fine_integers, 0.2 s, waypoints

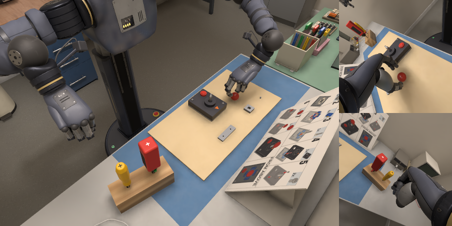R 419 -380 1111, 0 0 -100, 100 0 0, 0, tips 21 44 80, 17 47 124, 7 43 74, -10 40 67, -22 39 60. L 500 180 912, 0 0 -100, 26 97 0, 46, tips 15 -16 124, 24 -77 125, 6 -77 125, -10 -40 66, -22 -39 60. Base. Camera 819 -462 1585, -48 42 -77, 70 71 -5
41861,-38033,111103,22214,22210,-29,0,2088,4379,8032,1737,4671,12415,656,4336,7445,-1008,4043,6664,-2240,3881,5991,50041,17952,91184,-4126,-31142,38,4626,1511,-1611,12437,2405,-7735,12536,604,-7740,12519,-971,-3984,6613,-2165,-3926,5968,0,0,0

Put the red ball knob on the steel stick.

41866,-38036,111088,22218,22217,-28,51,2084,4388,8025,1680,4813,12516,658,4337,7436,-1006,4044,6655,-2214,3798,6065,50187,18094,89472,-4117,-31142,36,4633,1485,-1554,12435,2347,-7810,12504,591,-7764,12515,-973,-3975,6613,-2146,-3929,5975,-9,0,-4
